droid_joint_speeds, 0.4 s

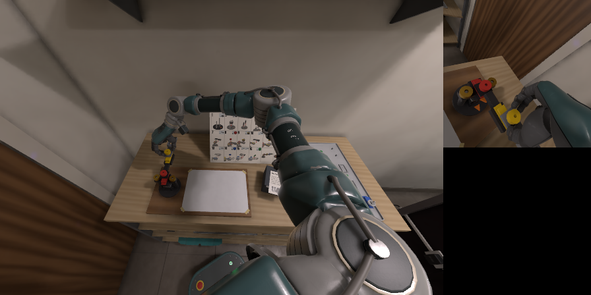R joints 86 32 -100 75 120 -51 -55, 598 -30 177, 0 0 -100, 10 100 0, 31, tips 13 24 124, 24 70 125, 7 70 125, -10 40 61, -21 39 55. Torso joints 775. Base. Head -29 50. Camera 122 -41 691, 56 -31 -77, -49 -87 0

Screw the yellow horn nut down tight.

[0.00, -0.09, 0.01, -0.17, 0.17, -0.23, -0.42, 0.68, 0.003, 0.000, 0.000, 0.001, -0.003, 0.003, 0.000, 0.000, 0.000, 0.000, -0.002, 0.003, 0.001, -0.002, 0.005, -0.005, 0.000, 0.000, 0.000, 0.00, 0.00]
